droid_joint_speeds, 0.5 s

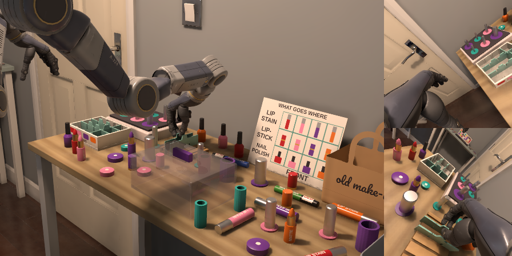R joints 1 49 -9 40 44 -85 -87, 582 -71 59, 0 1 -100, 1 100 1, 4, tips 15 37 124, 24 56 125, 6 56 125, -10 40 66, -21 39 59. L joints 28 17 18 119 22 -107 -35, 382 378 192, 0 0 -100, -100 0 0, 96, tips 15 12 123, 21 -106 124, 4 -106 125, -13 -107 122, -28 -104 102. Torso joints 648. Base. Camera -341 -1016 539, 68 65 -33, 70 -72 2

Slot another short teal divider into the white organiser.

[0.01, 0.01, 0.00, 0.06, 0.00, -0.05, 0.04, 1.00, 0.002, 0.020, -0.007, -0.003, -0.011, -0.003, 0.000, -0.011, -0.005, 0.000, 0.002, -0.003, 0.001, 0.001, -0.003, 0.00, 0.00, 0.00, 0.00, 0.00, 0.00, 0.00, 0.00, 0.000, 0.000, 0.000, 0.000, 0.000, 0.000, 0.000, 0.000, 0.000, 0.000, 0.000, 0.000, 0.000, 0.000, 0.000, 0.000, 0.000, 0.000, 0.000]
